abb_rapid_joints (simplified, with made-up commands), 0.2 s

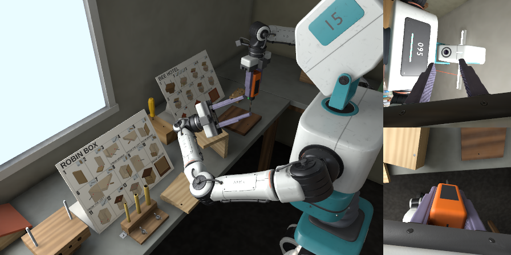R joints 112 43 -88 99 -71 104 72, 438 -203 313, -1 0 -100, -23 -97 0, 42. L joints 60 17 -61 67 2 110 45, 347 47 406, -79 -32 52, 60 -24 77, 50. Torso joints 378. Base. Camera -34 850 985, 48 -63 -61, -80 -60 -1
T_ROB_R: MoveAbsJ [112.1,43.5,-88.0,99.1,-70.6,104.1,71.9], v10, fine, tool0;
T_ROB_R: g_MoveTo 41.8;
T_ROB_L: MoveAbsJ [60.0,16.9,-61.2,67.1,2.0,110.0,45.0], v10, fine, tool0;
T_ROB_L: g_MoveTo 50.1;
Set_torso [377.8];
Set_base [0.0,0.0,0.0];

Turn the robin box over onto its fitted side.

T_ROB_R: MoveAbsJ [112.2,43.4,-88.0,99.1,-70.6,104.2,71.9], v10, fine, tool0;
T_ROB_R: g_MoveTo 32.0;
T_ROB_L: MoveAbsJ [54.6,16.8,-63.9,71.1,8.5,106.3,52.2], v150, fine, tool0;
Set_base [0.0,0.1,0.0];
